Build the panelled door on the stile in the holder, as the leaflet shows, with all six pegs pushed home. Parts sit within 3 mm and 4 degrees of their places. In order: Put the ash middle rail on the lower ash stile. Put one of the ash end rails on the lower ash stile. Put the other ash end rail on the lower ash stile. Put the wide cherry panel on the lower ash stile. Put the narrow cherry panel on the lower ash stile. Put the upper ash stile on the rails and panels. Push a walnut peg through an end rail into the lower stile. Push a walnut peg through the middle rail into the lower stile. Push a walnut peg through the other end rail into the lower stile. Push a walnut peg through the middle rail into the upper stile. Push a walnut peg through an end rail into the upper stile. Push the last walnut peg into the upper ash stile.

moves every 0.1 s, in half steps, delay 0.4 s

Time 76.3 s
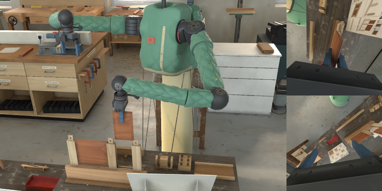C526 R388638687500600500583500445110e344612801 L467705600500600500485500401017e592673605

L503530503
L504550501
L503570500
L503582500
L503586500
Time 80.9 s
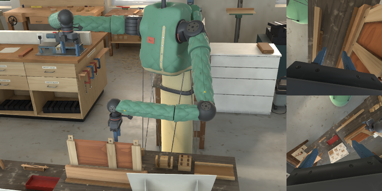C526 R388638686500600500583500445110e344612801 L453756634500600500484500401050e578702621

L462566573
L467550561
L473534548
L485516527
L497506510
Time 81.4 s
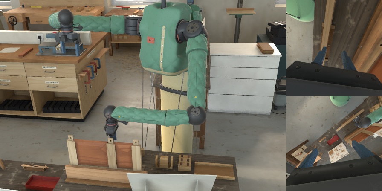C526 R388638687500600500583500445110e344612801 L443776654501600500484501401050e566714631

L502498501
hold
hold
hold
L502516501500500500492e490500502
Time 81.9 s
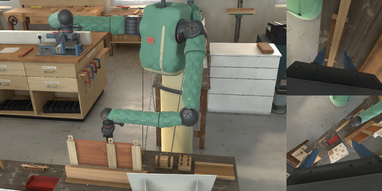C526 R388638686500600500583500445110e344612800 L438783662500600500484500401050e561717635

L503536500
L503548500499498502500
L503548500
L503546503
L503540503
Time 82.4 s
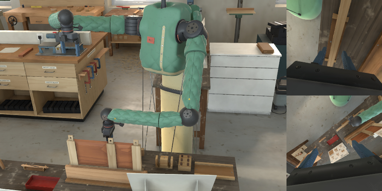C526 R388638687500600500583500445110e344612800 L438785662500600500484500401042e561718636

L502522501
hold
L503498500
hold
hold
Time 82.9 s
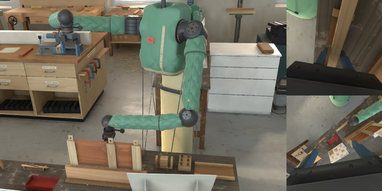C526 R388638686500600500583500445110e344612800 L438797662500600500485500401042e561721639

hold
hold
L503496500
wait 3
L502496501500500500460
L502496501500500500460
L503498500500500500462
L503498500
L503482500
